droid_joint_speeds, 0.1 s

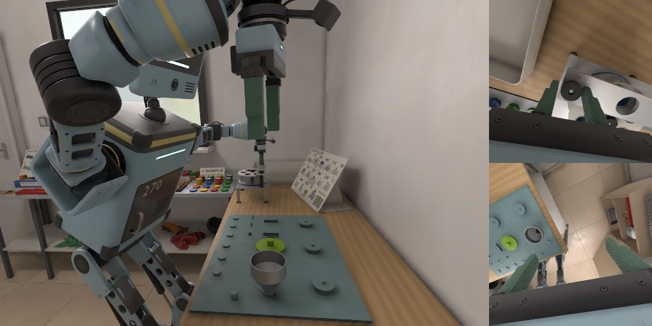R joints 155 34 -104 53 111 -114 20, 569 -348 493, 0 0 -100, 0 -100 0, 110. L joints 91 97 -69 62 -85 87 165, 294 787 186, 1 0 -100, 34 -94 0, 39. Torso joints 400. Base. Camera 644 -705 517, -29 93 -21, 96 29 -4

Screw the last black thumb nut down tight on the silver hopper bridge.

[0.00, 0.00, 0.00, 0.00, 0.00, 0.00, 0.00, 0.00, 0.00, -0.02, 0.01, -0.02, -0.02, 0.01, 0.01, 0.82, 0.000, 0.000, 0.000, 0.00]
